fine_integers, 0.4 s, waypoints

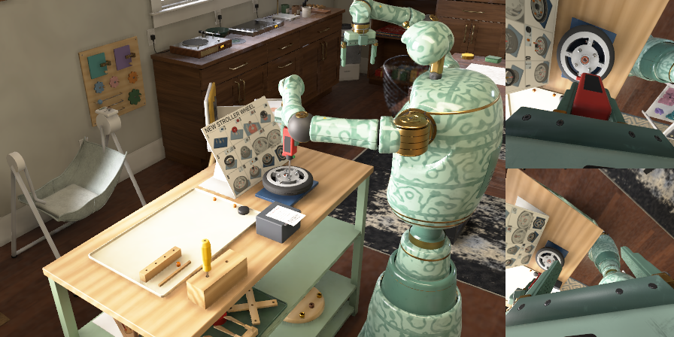R 407 -300 449, 0 0 -100, -74 -67 0, 110. L 521 61 234, 2 1 -100, -100 2 -2, 42. Base. Camera -261 1604 1050, 46 -75 -47, -86 -51 -3
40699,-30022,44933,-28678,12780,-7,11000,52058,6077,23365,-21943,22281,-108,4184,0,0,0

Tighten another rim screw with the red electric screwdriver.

40802,-30032,44915,-28729,12790,17,11000,52313,5647,24865,-21989,22274,-30,3162,-7,-48,10
